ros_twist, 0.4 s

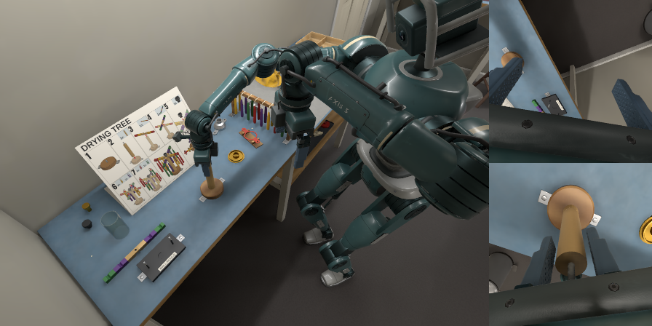R 603 -127 137, 0 0 -100, -29 -96 0, 40. L 409 79 397, 0 0 -100, 0 100 0, 110. Base. Camera 614 477 851, -15 -63 -76, -96 27 -3

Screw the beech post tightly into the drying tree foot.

right_twist: {linear: {x: 0.000, y: -0.002, z: 0.001}, angular: {x: 0.01, y: 0.03, z: 2.04}}
right_gripper: {position: 0.040}
left_twist: {linear: {x: 0.000, y: 0.000, z: 0.000}, angular: {x: 0.00, y: 0.00, z: 0.00}}
left_gripper: {position: 0.110}
cmd_vel: {linear: {x: 0.000, y: 0.000}, angular: {z: 0.000}}
